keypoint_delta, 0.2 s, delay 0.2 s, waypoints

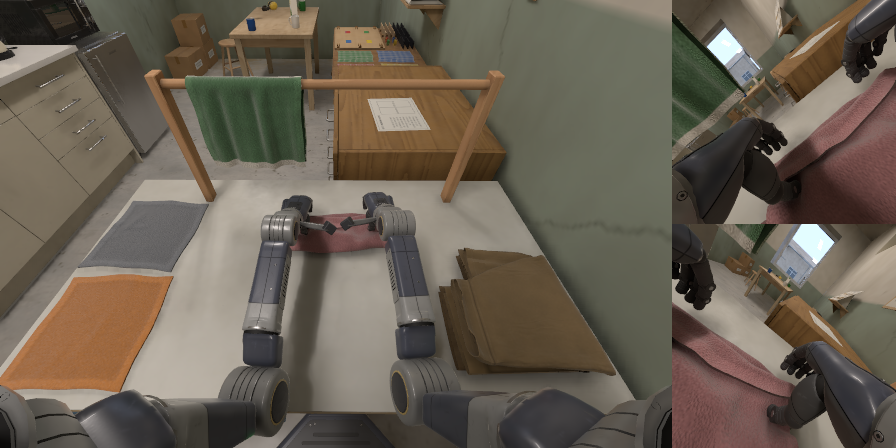R 99 582 552, -3 94 34, -8 -34 94, 56, tips 15 12 124, 21 82 125, 4 82 125, -12 82 122, -27 85 109. L -88 583 539, 3 94 34, -8 34 -94, 56, tips 14 -12 124, 21 -82 125, 4 -82 125, -13 -82 122, -28 -84 109. Base. Head 0 48. Camera 1418, 0 74 67, 100 0 0

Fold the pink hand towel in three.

R505501516497498515498496504t500500500i500500500m499500499r500500500l500500501 L496501519499500511499494509t502500499i500500500m500500500r500500500l500500500 B500500500 E500500
